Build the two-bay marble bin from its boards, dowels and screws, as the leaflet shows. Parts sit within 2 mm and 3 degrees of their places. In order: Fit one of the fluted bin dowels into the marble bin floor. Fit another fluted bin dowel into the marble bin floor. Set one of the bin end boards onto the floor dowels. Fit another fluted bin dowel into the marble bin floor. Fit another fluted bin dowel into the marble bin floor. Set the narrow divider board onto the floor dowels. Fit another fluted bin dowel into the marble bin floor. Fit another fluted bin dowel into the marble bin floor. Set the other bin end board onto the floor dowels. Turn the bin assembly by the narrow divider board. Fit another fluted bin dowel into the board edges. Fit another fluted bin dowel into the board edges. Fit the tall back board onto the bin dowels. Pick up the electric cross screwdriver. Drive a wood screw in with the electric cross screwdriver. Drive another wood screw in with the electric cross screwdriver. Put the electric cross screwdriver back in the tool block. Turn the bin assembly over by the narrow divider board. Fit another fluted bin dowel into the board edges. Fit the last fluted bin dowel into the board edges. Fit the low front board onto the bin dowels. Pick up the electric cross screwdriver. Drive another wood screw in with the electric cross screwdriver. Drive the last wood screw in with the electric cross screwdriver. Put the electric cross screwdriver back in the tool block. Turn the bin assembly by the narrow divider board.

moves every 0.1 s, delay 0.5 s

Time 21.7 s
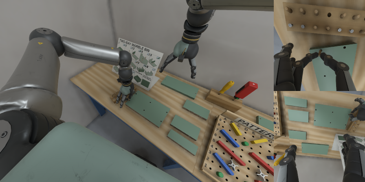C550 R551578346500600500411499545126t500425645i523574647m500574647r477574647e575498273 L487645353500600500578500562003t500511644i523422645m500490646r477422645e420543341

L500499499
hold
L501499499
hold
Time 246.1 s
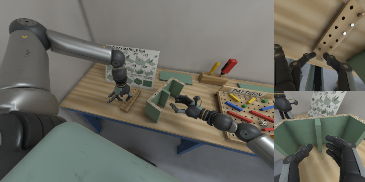C550 R561630334438536569574498567036t500472645i523526647m500526647r477526647e630593212 L480640347500600500600500501019t500519645i523399631m500483647r477400632e413535338

L500508499e501510502
L499505499e499511501
L499503500e500509501
Le501505501
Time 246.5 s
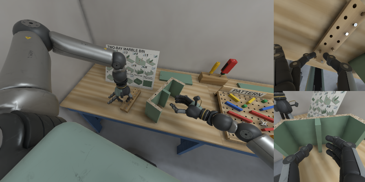C550 R561630333438536569574498567036t500472645i523526647m500526647r477526647e630593212 L480644347499600500600501501019t500519645i523399631m500483647r477400632e415537339

hold
hold
hold
L500499499500501500500t500498500i500498498m500502500r500497497
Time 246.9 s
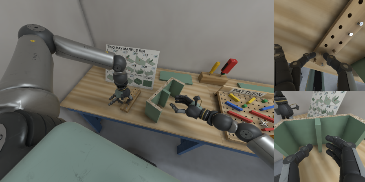C550 R561630333438536569574498567036t500472645i523526647m500526647r477526647e630593212 L480647347499600500600501501019t500519645i523399631m500483647r477400632e415541340

Lt500495500m500505500
hold
L500500499t500495500m500505500r500497497
Lt500495500m500505500
Lt500495500m500505500
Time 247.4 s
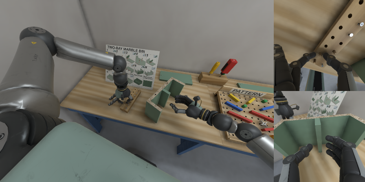C550 R561630333438536569574498567036t500472645i523526647m500526647r477526647e630593212 L480647347499600500600501500019t500519645i523399631m500483647r477400632e415541340

Lt500495500m500505500
Lt500499499m500503498
Lt500496498i500499499m500508496r500498498
Lt500494497i500503503m500511495r500502502
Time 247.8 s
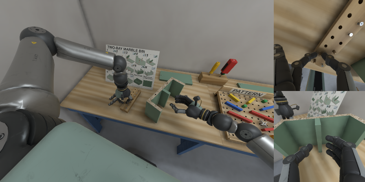C550 R561630333438536569574498567036t500472645i523526647m500526647r477526647e630593212 L480648347499600500600501500009t500514645i523400632m500488647r477401632e415542340

L500499499i500506505m500510496r500505504
Li500507506r500506505
L500498499i500507505r500506504
L500492499r500505503
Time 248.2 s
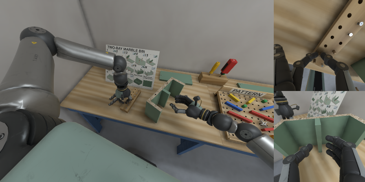C550 R561630334438536569574498567036t500472645i523526647m500526647r477526647e630593212 L480648347499600500600501500005t500512645i523400632m500490647r477401633e415542340

L499486499i500505503r500503502
L499482499i500505503
L501480499500499500500i500505503r500498498
L507475499500498500500i500505503
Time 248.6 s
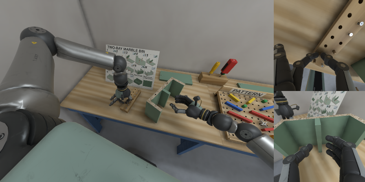C550 R561630333438536569574498567036t500472645i523526647m500526647r477526647e630593212 L480648347499600500600501500004t500512645i523406637m500491646r477406637e415541340

L515470499500497500500
L528465500500495500500e525475504
L539461501500493500500i500502501e538466505
L545460501500492500500e543467504
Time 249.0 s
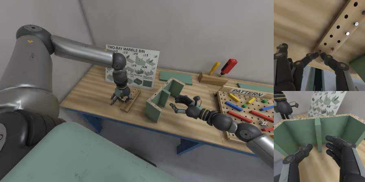C550 R561630333438536569574498567036t500472645i523526647m500526647r477526647e630593212 L480642347499600500600501500004t500512645i523412640m500491646r477414642e413538339

L546461501500491500500e544466500
R499500499 L545462501500491500500i500502501e544468497
L545462501500491500500e544469493
L542467500500492500500e541473491
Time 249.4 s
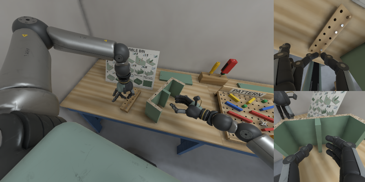C550 R561630333438536569574498567036t500472645i523526647m500526647r477526647e631593212 L489628347500600500600500506004t500512645i523416643m500491646r477416643e423528340

L538474501500494499500e536482492
L524491501
L510506500500499500500
L501508500
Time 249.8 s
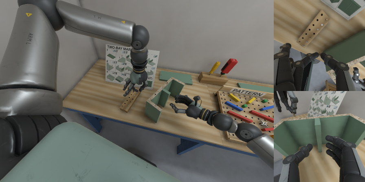C550 R561630334438536569574498567036t500472645i523526647m500526647r477526647e630593212 L509611347500600500598500519004t500512645i523418643m500491646r477416643e441514338

hold
L498500499500500499500
hold
L500500498
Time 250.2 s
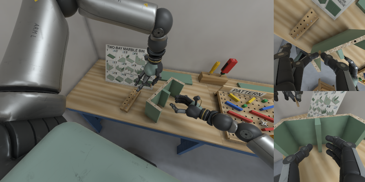C550 R560630334437535569574498567036t500472645i523526647m500526647r477526647e630593213 L522603348500600500597500526004t500512645i523418644m500491646r477416643e450509336

L504501494
L508503490
L510504488
L510503488
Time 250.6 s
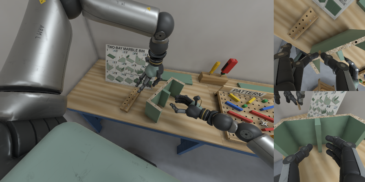C550 R561630333438536569574498567036t500472645i523526647m500526647r477526647e630593212 L523605348500600500596500527004t500512645i523419644m500491646r477416643e451510337

L509503489
L506503492
L502502496
hold
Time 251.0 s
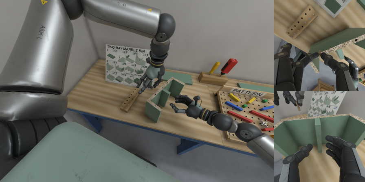C550 R561630333438536569574498567036t500472645i523526647m500526647r477526647e630593212 L525606345500600500596500527004t500512645i523419644m500491646r477416643e454511337

hold
hold
hold
hold
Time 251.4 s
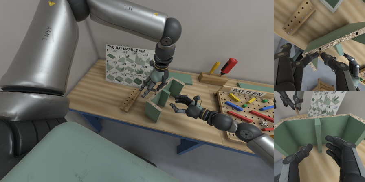C550 R560630334437536569574498567036t500472645i523526647m500526647r477526647e630593212 L529608341500600500596500527004t500512645i523419644m500491646r477416643e457512337

L498500500
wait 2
L499499499
hold
L499500500
L499502501
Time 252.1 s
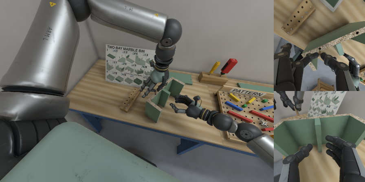C550 R561630334437536569574498567036t500472645i523526647m500526647r477526647e630593212 L529608341500600500596500527004t500512645i523419644m500491646r477416643e457512337

L499504501
L499503500
L499502499
L499502499
L499502499
L499502499
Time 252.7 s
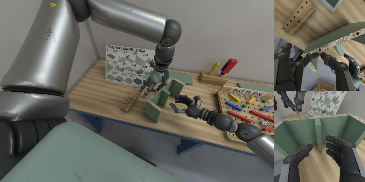C550 R561630334438536569574498567036t500472645i523526647m500526647r477526647e630593212 L529609342500600500596500527004t500512645i523419644m500491646r477416643e457512337

L499502499
hold
L499501500
L499502500
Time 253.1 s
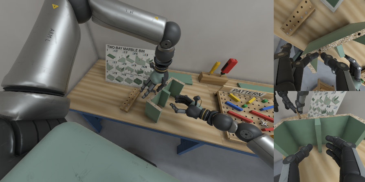C550 R561630334438536569574498567036t500472645i523526647m500526647r477526647e630593212 L529611342500600500596500527004t500512645i523419644m500491646r477416643e458513338

L499502499t500493497i500501500m500508497
L499502499
L498502499
Li500503501
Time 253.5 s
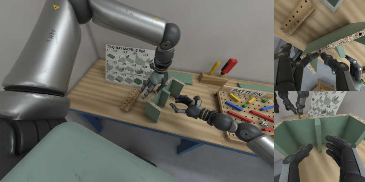C550 R561630334438536569574498567036t500472645i523526647m500526647r477526647e630593212 L529611342500600500596500527004t500512645i523419644m500491646r477416643e458514338

L499499499
hold
hold
hold
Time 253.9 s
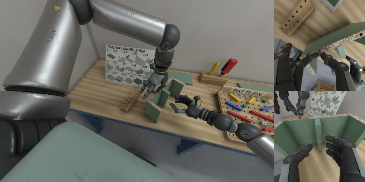C550 R561630334438536569574498567036t500472645i523526647m500526647r477526647e630593212 L529612342500600500596500527003t500512645i523420644m500491646r477416643e458514338

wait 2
L498500499r500495497
L498500499500501500500t500497499m500504499r500498499
Lt500501500m500499500r500500501
hold
L498499499500499500500t500501500m500499500r500501501
L498495499m500499500r500503502
L497490498t500501500i500497499m500497500r500500501
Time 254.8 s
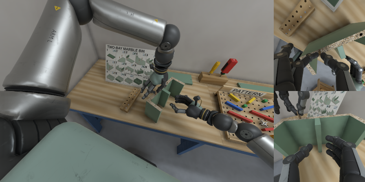C550 R560630333437536569574498567036t500472645i523526647m500526647r477526647e630593212 L529612342500600500597500526004t500512645i523422645m500491646r477414642e458514338

L494489497t500504500i500495498m500495500r500497498
L492490497i500496498m500495500
L490494497t500503500i500490495r500492495
L490497497i500486492r500488492
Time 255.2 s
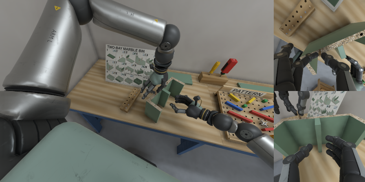C550 R560630333437536569574498567036t500472645i523526647m500526647r477526647e630593212 L529612342500600500596500527007t500514645i523422645m500490647r477416643e458514338

L493499498i500487491r500489493
L497501499i500488491r500488491
L499502499i500493494
L499503499i500493494r500492493
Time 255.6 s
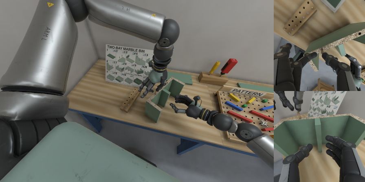C550 R561630334437536569574498567036t500472645i523526647m500526647r477526647e630593212 L526608341500600500596500527015t500517645i523417643m500485647r477416643e454512337

L499504499
L498506499
L498507499r500496497
L498507499
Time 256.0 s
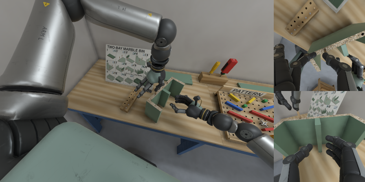C550 R561630334438536569574498567036t500472645i523526647m500526647r477526647e630593212 L525608340500600500596500527016t500517645i523401633m500484647r477403634e453512337

L498507499r500497497
L498508498r500499499
L498509498t500502501
L498509498
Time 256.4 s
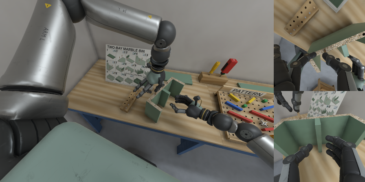C550 R561630334438536569574498567036t500472645i523526647m500526647r477526647e630593213 L525610340501600500596499527015t500517645i523398629m500484647r477400632e453513338

L498510498t500503501
L498511498
L497511498t500504502
L497511498
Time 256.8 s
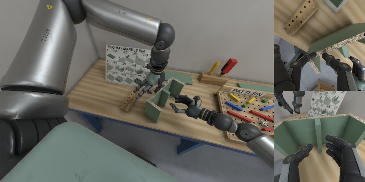C550 R561630334438536569574498567036t500472645i523526647m500526647r477526647e630593213 L525611341501600500596499527015t500516644i523398629m500484647r477397629e453514339

L497510498t500505503
hold
Lt500506504
Lt500507504
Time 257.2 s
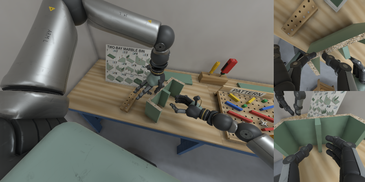C550 R561630334438536570574498567036t500472645i523526647m500526647r477526647e630593213 L525613341501600501596498527014t500516643i523398629m500484647r477397629e454515339

L497508498t500509504m500498500
L496496498t500510504
L494485502499501502500t500511504
L487493519500502501500t500506502
L478511535500503500500t500498499e487505503
L473527542500504500500t500496498
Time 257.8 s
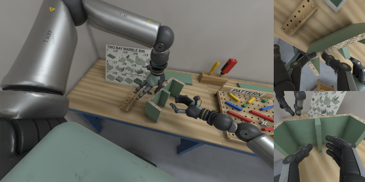C550 R561630334438536570574498567036t500472645i523526647m500526647r477526647e630593213 L525613341502600501596498527014t500515644i523398629m500484647r477397629e454515339

L473531543500505500500t500495498
L474533541500505500500
L475533540501505500500e493525509
L477532535501504500500e493528509
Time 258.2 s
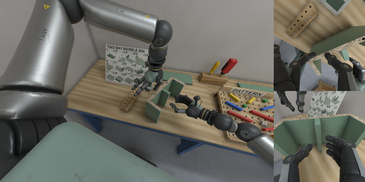C550 R560629334437535569574498567036t500472645i523526647m500526647r477526647e630593213 L520612349500600500597500524024t500524647i523398629m500482647r477397629e449514339

L481531529501503500500e496531509
L489525517500502500500e499527507
L496519506
L500509500
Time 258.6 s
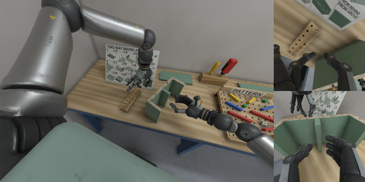C550 R561630333438536569574498567036t500472645i523526647m500526647r477526647e630593212 L509627367500600500599500517020t500520645i523398629m500482647r477397629e445523342

L500502499
hold
hold
L499504499
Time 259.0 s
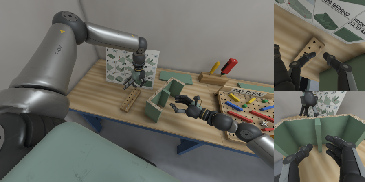C550 R561630333438536569574498567036t500472645i523526647m500526647r477526647e630593212 L504638375500600499599500514020t500519645i523398629m500482647r477397629e444534345

L500510499501500499500
L500512499
L500512499
L499510499
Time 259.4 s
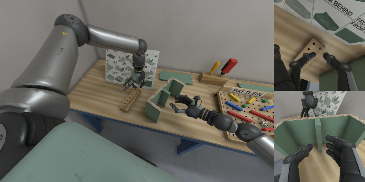C550 R561630333438536569574498567036t500472645i523526647m500526647r477526647e630593212 L504639376500600500599500514020t500519645i523398629m500482647r477397629e444534345

L499509499
L500506499
L500504499
hold
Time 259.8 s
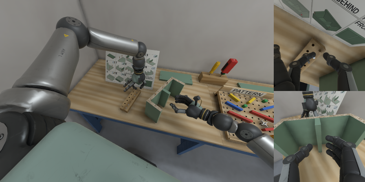C550 R561630333438536569574498567036t500472645i523526647m500526647r477526647e630593212 L505644376500600500599500514020t500519645i523398629m500482647r477397629e444537346

hold
hold
Lt500496500m500504500
Lt500495500m500505500
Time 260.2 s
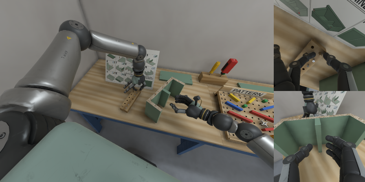C550 R561630333438536569574498567036t500472645i523526647m500526647r477526647e630593212 L505647376500600501599500514020t500519645i523398629m500482647r477397629e445539346

Lt500495500m500505500
Lt500495500m500505500
Lt500495500m500505500
Lt500495500m500505500
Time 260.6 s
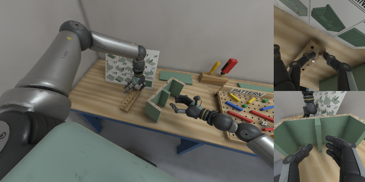C550 R561630333438536569574498567036t500472645i523526647m500526647r477526647e630593212 L505647376500600501599500514019t500519645i523398629m500483647r477397629e445539346

Lt500495500m500506500
Lt500498499m500504498
Lt500495498i500503503m500509496r500504503
Lt500494496i500506505m500511494r500506505
